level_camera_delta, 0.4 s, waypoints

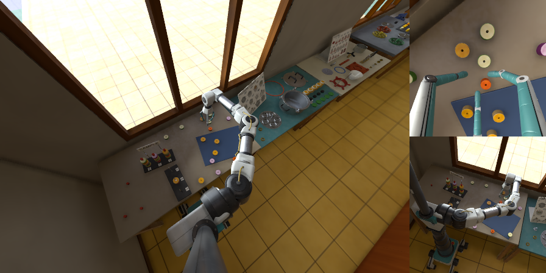R 21 1018 705, -1 100 -1, 87 0 -49, 57, tips 0 -35 200, 30 18 199, -30 17 199. Base. Camera 1093, 0 88 48, 100 0 0

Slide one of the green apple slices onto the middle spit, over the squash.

R520522544501500500499t500500500i500500500m500500500
